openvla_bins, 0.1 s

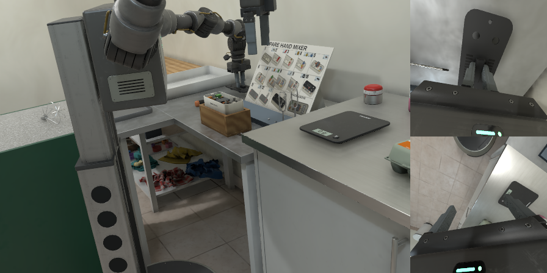R 132 -225 999, 12 93 36, 37 -38 85, 110. L 179 -263 2057, 12 92 37, 88 -27 38, 17. Base. Camera 568, -12 -92 -36

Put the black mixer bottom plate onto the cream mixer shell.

128 128 128 128 128 128 255 126 114 122 128 128 128 0 128 128 128
